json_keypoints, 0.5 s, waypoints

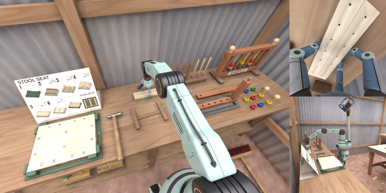R 676 -17 795, -1 0 -100, 100 0 -1, 57, tips 0 -55 146, 19 20 143, -19 20 144. Base. Head -16 51. Camera 43 189 1555, 61 -18 -78, -28 -96 0
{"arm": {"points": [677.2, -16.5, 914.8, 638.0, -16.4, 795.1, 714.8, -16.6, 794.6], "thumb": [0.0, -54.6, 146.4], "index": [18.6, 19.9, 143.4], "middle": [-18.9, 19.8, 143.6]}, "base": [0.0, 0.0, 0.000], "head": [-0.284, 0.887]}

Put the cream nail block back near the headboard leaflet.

{"arm": {"points": [676.9, -16.5, 914.0, 613.5, -16.4, 794.3, 739.1, -16.7, 793.7], "thumb": [0.0, -68.6, 146.3], "index": [50.3, 34.5, 145.4], "middle": [-50.5, 34.4, 145.6]}}
